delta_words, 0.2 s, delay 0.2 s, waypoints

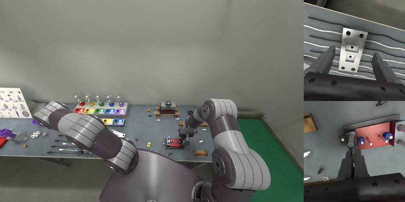R 240 778 296, 0 100 0, -100 0 4, 9. L -456 809 248, 0 100 0, -100 0 -3, 84. Base. Camera 869, 0 76 65, 100 0 0

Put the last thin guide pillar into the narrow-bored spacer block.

R up 6 tipaway 0 open 32 L right 4 down 14 away 11 close 8 B500500500
